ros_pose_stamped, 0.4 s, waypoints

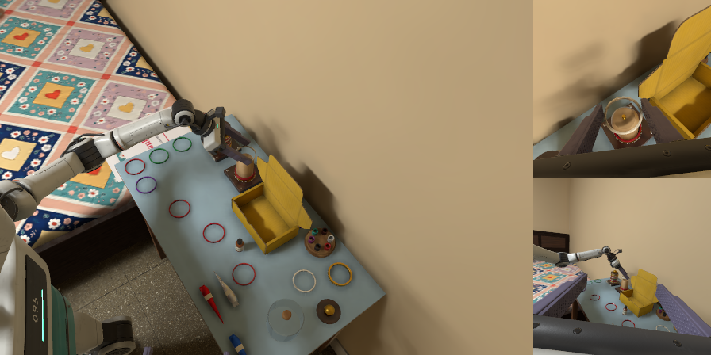R 394 -165 1126, 36 93 -7, 93 -36 0, 128. L 693 433 901, 69 -16 -71, -23 -97 0, 70. Base. Camera 438 -319 1871, 24 53 -81, 94 -32 7
right_pose: {position: {x: 0.3943, y: -0.1650, z: 1.1264}, orientation: {x: -0.604, y: -0.413, z: -0.563, w: 0.385}}
right_gripper: {position: 0.1280}
left_pose: {position: {x: 0.6928, y: 0.4326, z: 0.9011}, orientation: {x: 0.917, y: -0.108, z: 0.381, w: 0.042}}
left_gripper: {position: 0.0702}
base: {forward: 0.0000, left: 0.0000, turn_left: 0.000}

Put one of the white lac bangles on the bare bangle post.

left_pose: {position: {x: 0.6927, y: 0.4327, z: 0.8720}, orientation: {x: 0.917, y: -0.108, z: 0.381, w: 0.042}}
left_gripper: {position: 0.0673}
